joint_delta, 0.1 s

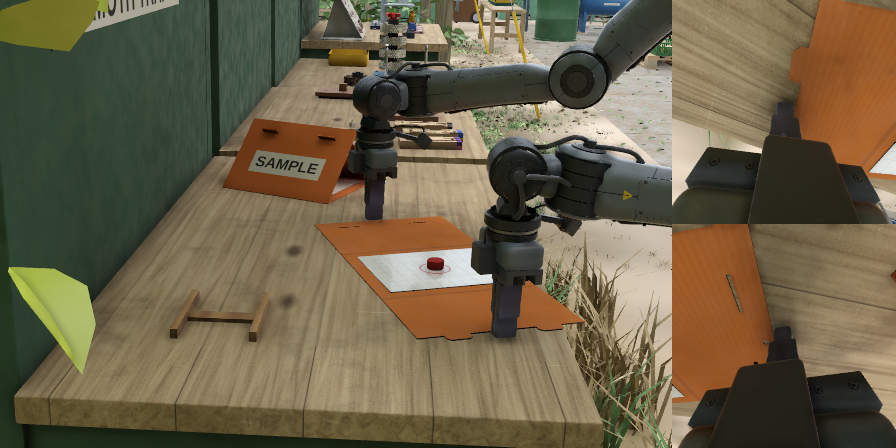R joints 34 15 17 50 -44 -86 6, 575 -425 13, 0 0 -100, 27 -96 0, 0. L joints 8 -1 -25 91 17 -99 19, 450 99 13, 0 0 -100, 19 -98 0, 0. Torso joints 485. Base. Camera 724 1222 489, -5 -96 -29, -100 4 2

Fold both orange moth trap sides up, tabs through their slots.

R497498498503501502501500 L503496499491500505501501 B500500500
